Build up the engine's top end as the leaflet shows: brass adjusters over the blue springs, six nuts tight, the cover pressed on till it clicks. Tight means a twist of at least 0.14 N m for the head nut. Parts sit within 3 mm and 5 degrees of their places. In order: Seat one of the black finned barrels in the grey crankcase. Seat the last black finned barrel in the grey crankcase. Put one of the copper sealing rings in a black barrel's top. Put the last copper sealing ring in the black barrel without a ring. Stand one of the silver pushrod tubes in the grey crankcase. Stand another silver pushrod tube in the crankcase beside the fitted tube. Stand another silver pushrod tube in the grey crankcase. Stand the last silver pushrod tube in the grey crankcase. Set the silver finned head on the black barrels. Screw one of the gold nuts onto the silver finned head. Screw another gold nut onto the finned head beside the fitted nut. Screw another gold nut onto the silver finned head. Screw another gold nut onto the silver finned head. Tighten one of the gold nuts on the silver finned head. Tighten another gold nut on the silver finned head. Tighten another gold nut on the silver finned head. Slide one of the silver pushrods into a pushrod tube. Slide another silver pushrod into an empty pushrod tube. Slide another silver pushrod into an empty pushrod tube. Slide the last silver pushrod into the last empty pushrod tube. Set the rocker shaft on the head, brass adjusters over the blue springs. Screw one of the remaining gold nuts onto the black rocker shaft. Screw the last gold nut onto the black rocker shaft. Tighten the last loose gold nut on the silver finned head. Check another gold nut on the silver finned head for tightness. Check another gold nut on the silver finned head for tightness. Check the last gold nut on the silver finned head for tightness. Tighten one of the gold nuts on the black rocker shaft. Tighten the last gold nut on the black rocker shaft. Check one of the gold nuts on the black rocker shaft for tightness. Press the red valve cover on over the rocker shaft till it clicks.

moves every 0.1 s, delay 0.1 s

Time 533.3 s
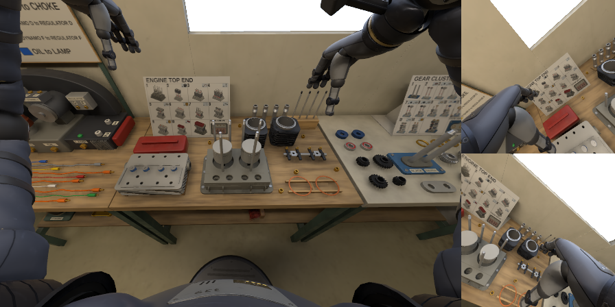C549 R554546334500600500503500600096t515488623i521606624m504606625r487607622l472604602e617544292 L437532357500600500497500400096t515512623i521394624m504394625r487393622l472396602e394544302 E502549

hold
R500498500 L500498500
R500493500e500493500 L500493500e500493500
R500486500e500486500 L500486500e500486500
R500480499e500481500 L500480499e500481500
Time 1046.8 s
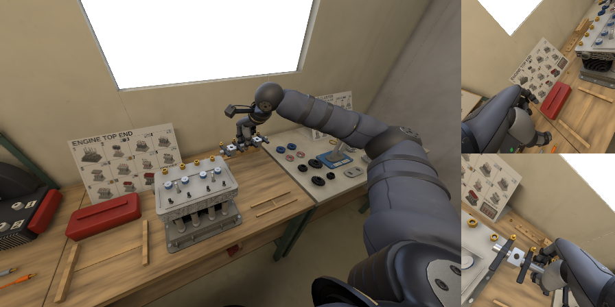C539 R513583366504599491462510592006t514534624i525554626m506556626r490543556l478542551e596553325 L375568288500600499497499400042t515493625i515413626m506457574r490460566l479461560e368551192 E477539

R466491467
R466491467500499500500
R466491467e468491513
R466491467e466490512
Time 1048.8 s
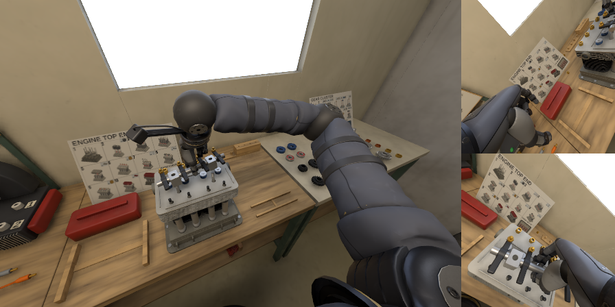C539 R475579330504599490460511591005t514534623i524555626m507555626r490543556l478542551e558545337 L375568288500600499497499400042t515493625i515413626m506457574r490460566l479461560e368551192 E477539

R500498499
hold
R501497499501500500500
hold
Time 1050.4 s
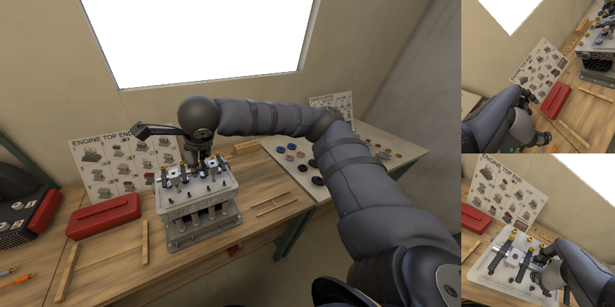C539 R475580330496599487471511595006t515534624i524555626m507555626r490543556l478542551e559547337 L375568288500600499497499400042t515493625i515413626m506457574r490460566l479461560e368551192 E477539

R500500499500498501500
R501504499500496502500
R501506500
R501504500
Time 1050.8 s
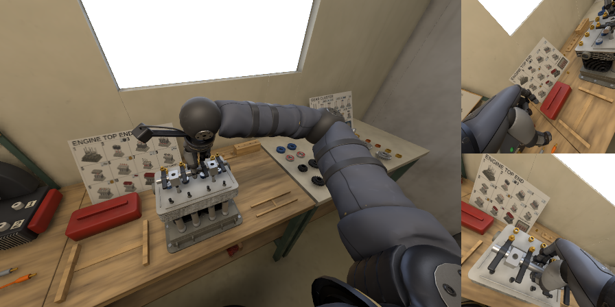C539 R475581330495599487468511594006t515534624i524555626m507555626r490543556l478542551e561548337 L375568288500600499497499400042t515493625i515413626m506457574r490460566l479461560e368551192 E477539

R500501499499499500500
R501500499
R501498500500500500500
hold
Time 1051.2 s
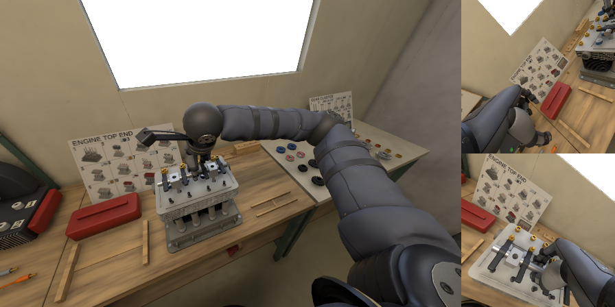C539 R475583330495599486467511594005t516534624i524555626m507554625r490543556l478542551e562550337 L375568288500600499497499400042t515493625i515413626m506457574r490460566l479461560e368551192 E477539

hold
R501502500
R501507500
R501511500
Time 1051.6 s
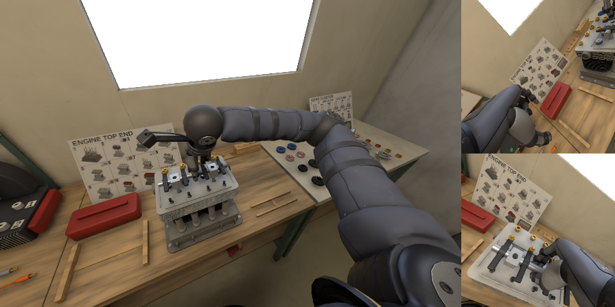C539 R475585330495599487467511594005t516534624i524555626m507554625r490543556l478542551e561550337 L375568288500600499497499400042t515493625i515413626m506457574r490460566l479461560e368551192 E477539

R501512500
R501513500
R501511500
R501506500
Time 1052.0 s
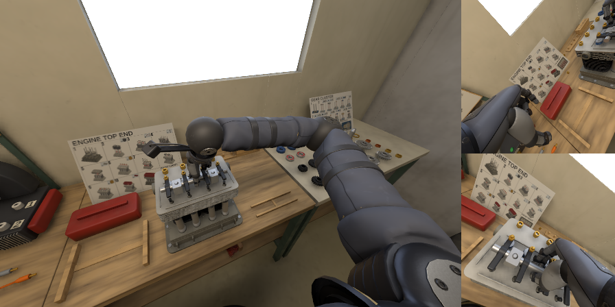C539 R475591330495599487467511594005t516534624i524555626m507554625r490543556l478542551e562554337 L375568288500600499497499400042t515493625i515413626m506457574r490460566l479461560e368551192 E477539

hold
hold
R501500499t501513496i498493497m499494497
Rt500504499i499498499m500498499
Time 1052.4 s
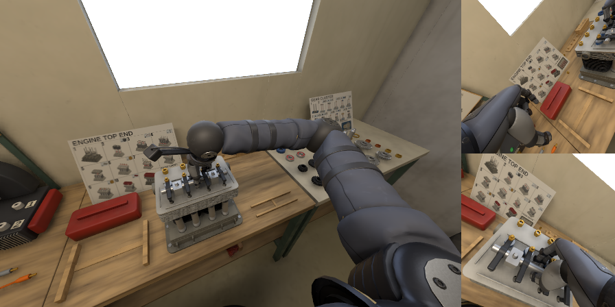C539 R475592330495599487467511594005t516534624i524554626m507554625r490543556l478542551e562555337 L375568288500600499497499400042t515493625i515413626m506457574r490460566l479461560e368551192 E477539

Rt500499500i500501500m500501500
Rt500497500i500502500m500502500
Rt500496500i500503500m500503500
Rt500496500i500504500m500504500
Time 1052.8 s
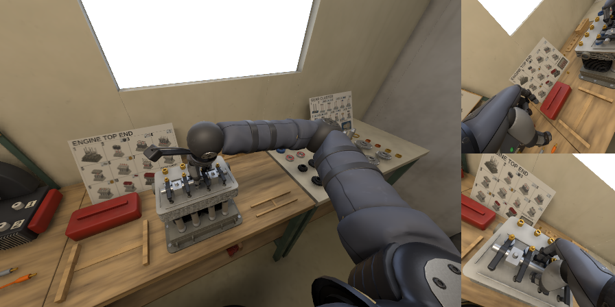C539 R475592330495599487467511594009t516532624i524557626m507556626r490543556l478542551e562555337 L375568289500600499497499400042t515493625i515413626m506457574r490460566l479461560e368551192 E477539

Rt500491500i500512499m500514499r500498503l501498502
Rt500494500i500511500m500512500r500499503l500499503
Rt500497500i500507500m499509500r500498506l500498505
Rm499502500r500500504
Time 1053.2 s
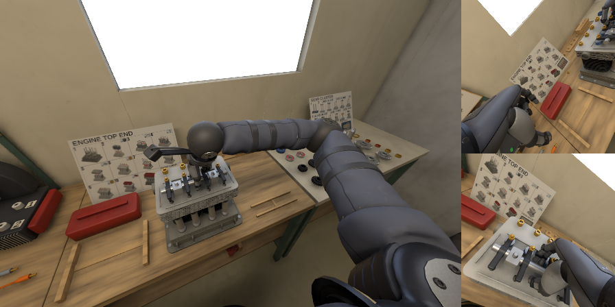C539 R475592330495599487467511594029t515525624i524568625m507569625r490542559l478541554e562555337 L375568289500600499497499400042t515493625i515413626m506457574r490460566l479461560e368551192 E477539

Rr500500505
Rm500499500r500501505l501500502
Rm500498500r500500504
Rr500500505l501500502
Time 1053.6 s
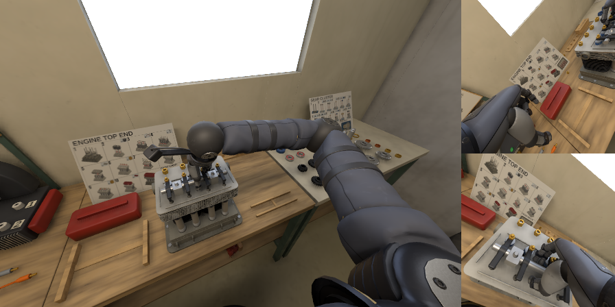C539 R475592330495599487467511594030t516525624i524569625m506570625r490540564l478539557e562555338 L375568289500600499497499400042t515493625i515413626m506457574r490460566l479461560e368552192 E477539

Rr500500505
Rl500500501
Rl500500501
hold
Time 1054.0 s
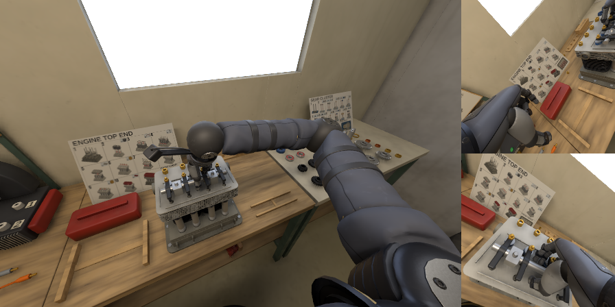C539 R475592330495599487467510594029t516525624i524569625m506569625r491540568l479539560e562555337 L375568289500600499497499400042t515493625i515413626m506457574r490460566l479461560e368551192 E477539

hold
R499490501m500498499r499501501
R499478501e499486500
R500468500m500499500r500500499e497479499
R501463500m500501500r500500498
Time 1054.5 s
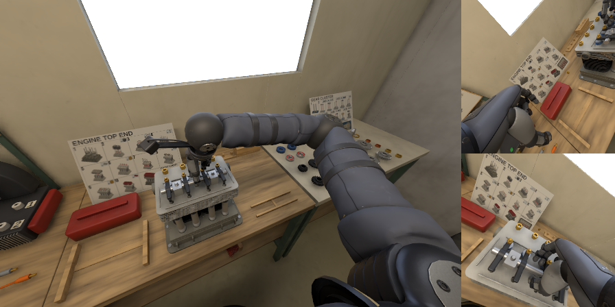C539 R475586330495599487467511594028t516525624i524569625m506568625r490540569l479539560e562552337 L375568288500600499497499400042t515493625i515413626m506457574r490460566l479461560e368551192 E477539

R501465500
R500472500m500501500r500500498
R500484500
hold
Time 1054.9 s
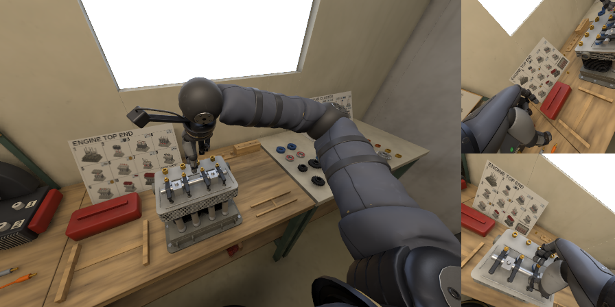C539 R475572330495599487467511594029t516525624i524569625m506569625r490540567l479539560e560544337 L375568289500600499497499400042t515493625i515413626m506457574r490460566l479461560e368552192 E477539

hold
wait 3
R500501501
hold
hold
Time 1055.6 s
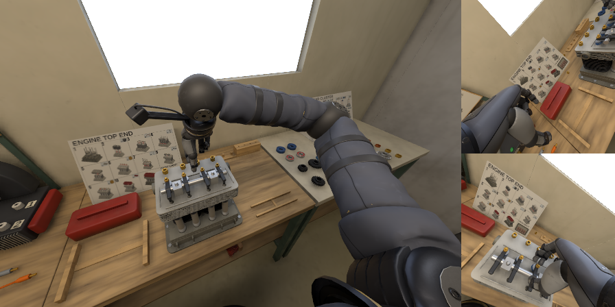C539 R475572330495599487467511594029t516525624i524569625m506569625r490540566l479539560e560544337 L375568289500600499497499400042t515493625i515413626m506457574r490460566l479461560e368551192 E477539

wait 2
B505500500
B518500500
B534500501
B545500501
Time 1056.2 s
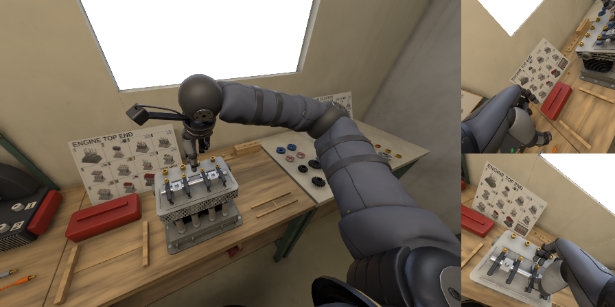C538 R475572331495599487467510594029t516525624i524569625m506569625r490540566l479539560e560544339 L375568289500600500497500400042t515493625i515413626m506457574r490460566l479461560e367552194 E477539

B547500501
B541500501
R501498496 B528500501
B512500501
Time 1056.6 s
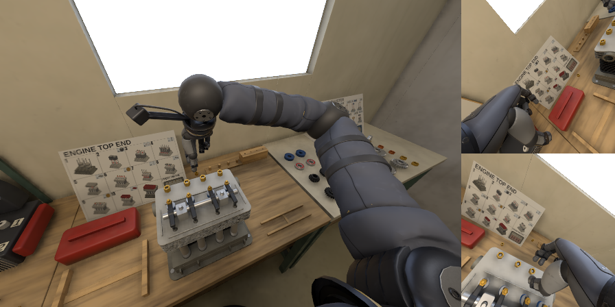C539 R475573330496599486467512594029t516525624i524569625m506569625r490540566l479539560e561544335 L375569288500600499497499400042t515493625i515413626m506457574r490460566l479461560e369551190 E477539

hold
hold
hold
hold
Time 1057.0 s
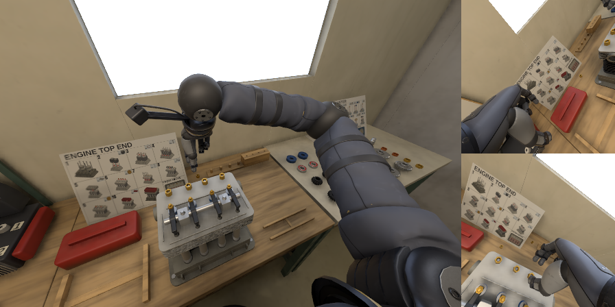C539 R475572330495599487467511594029t516525624i524569625m506569625r490540566l479539560e560544338 L375568289500600500497500400042t515493625i515413626m506457574r490460566l479461560e367552193 E477539

hold
hold
hold
hold
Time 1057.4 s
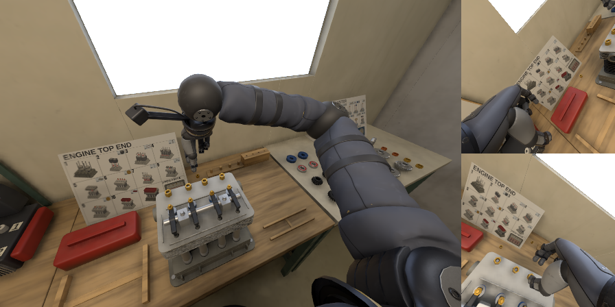C539 R475572330495599487467511594029t516525624i524569625m506569625r490540566l479539560e560544336 L375568288500600499497499400042t515493625i515413626m506457574r490460566l479461560e368551192 E477539

hold
hold
hold
hold
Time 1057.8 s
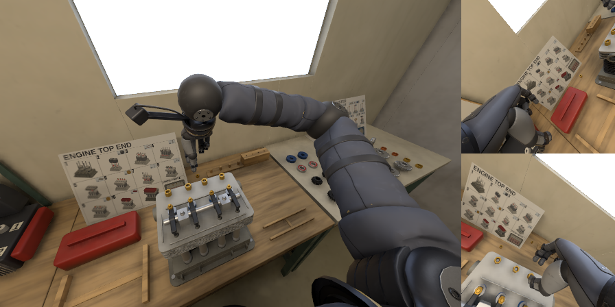C539 R475572330495599487467511594029t516525624i524569625m506569625r490540566l479539560e560544337 L375568288500600499497499400042t515493625i515413626m506457574r490460566l479461560e368551192 E477539

hold
Ri499501500
Rt500494502i499507502m499494497
Rt499482502i496520502m499483484
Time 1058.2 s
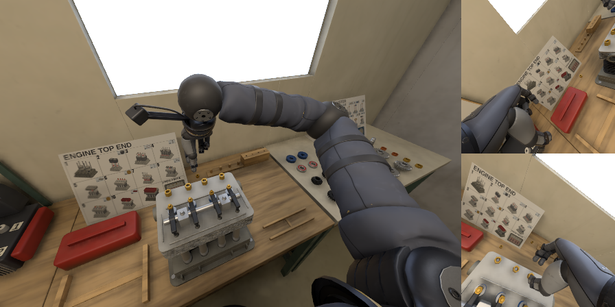C539 R475572330495599487467511594029t516525624i524569625m506569625r490540566l479539560e560544337 L375568289500600499497499400042t515493625i515413626m506457574r490460566l479461560e368551192 E477539

Rt500472500i496529500m499475464
Rt500471497i495527496m500482461
Ri494515496m501496473
Rm501499488
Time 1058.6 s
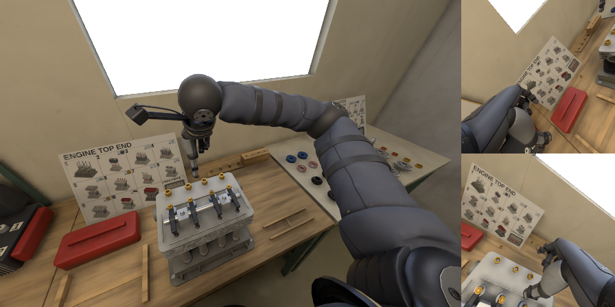C539 R475572330495599487467511594059t515497625i519600626m505543589r490540566l479539560e560544337 L375568289500600499497499400042t515493625i515413626m506457574r490460566l479461560e368551192 E477539

Rm501500495
Rm500500496
Ri500501500
R499502503t500502501i500498501
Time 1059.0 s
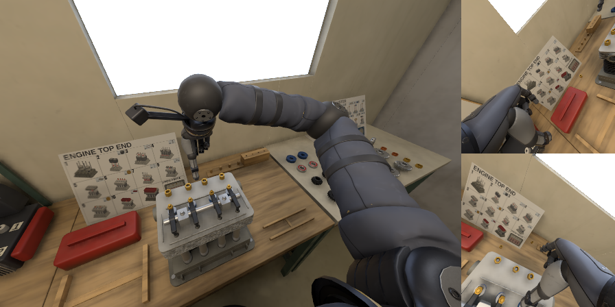C539 R475572330495599487467511594071t515488623i515605624m506543576r490540566l479539560e560544337 L375568288500600499497499400042t515493625i515413626m506457574r490460566l479461560e368551192 E477539

R497510512500499502500
R495519520500498503500t500504501i500496501
R495523524499498503500t500504501i500497501
R494523526500499504500t500502501i500501500
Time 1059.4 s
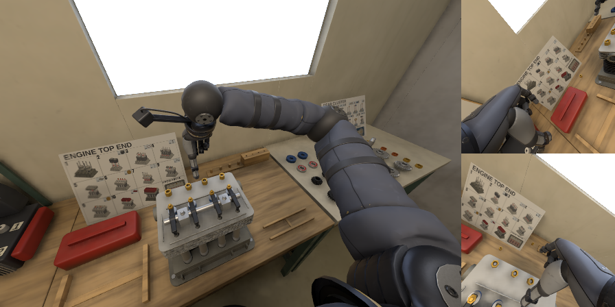C539 R474576335494599487465510593067t515490624i515601625m506544574r490540566l479539560e562547337 L375568289500600499497499400042t515493625i515413626m506457574r490460566l479461560e368551192 E477539

R494523526500499504500t500502501i500501500
R494522525500498504500t500507501i500495501m500500498r500500498l500500498
R494522525500498504500t500503500i500497500m501500500r500500499l501500500
R494523525500499504500t500508499i500493499m500500501l500500501
